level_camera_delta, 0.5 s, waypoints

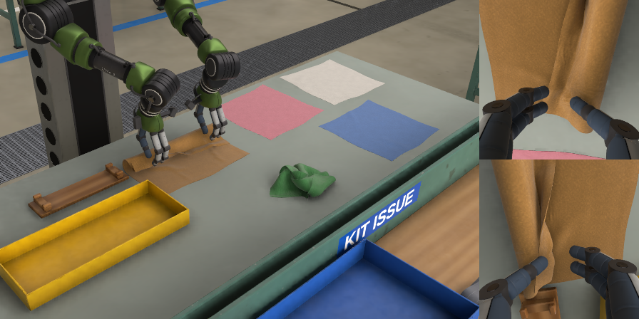R -220 878 1362, 4 100 -5, 68 -6 -73, 28, tips 0 -23 145, 12 22 146, -12 21 146. L -71 879 1502, 5 100 -5, -68 7 73, 27, tips 0 23 145, 12 -21 147, -12 -22 147. Base. Camera 1724, 1 54 84, 100 -2 0

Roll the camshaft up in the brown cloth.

R505494495498500497501t500500501i500500500 L505494495498500498499t500499500i500500500m500500500 B500500500
